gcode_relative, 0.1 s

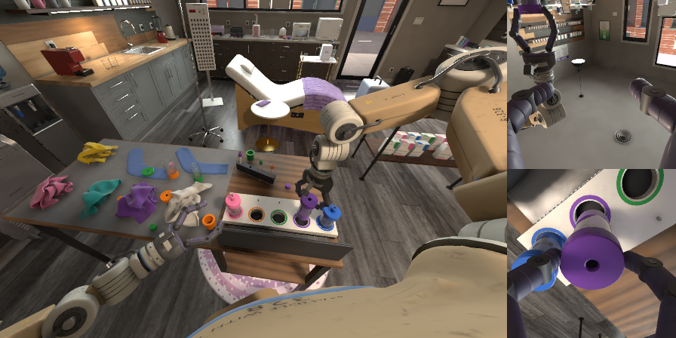R 316 -323 1019, 1 -4 -100, 92 38 -1, 51, tips 0 -33 145, 0 34 146. L 350 4 1080, 36 -93 0, 93 36 0, 69, tips 0 43 146, 0 -42 147. Base. Head -22 46. Camera 78 -12 1513, 65 -27 -71, -38 -93 1

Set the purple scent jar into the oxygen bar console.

T1 G91 G1 X-0.4 Y-0.7 Z-0.8 A0.0 B-0.1 C-0.1 S36.1
T2 G91 G1 X0.3 Y0.1 Z0.1 A0.0 B0.0 C0.0 S69.2
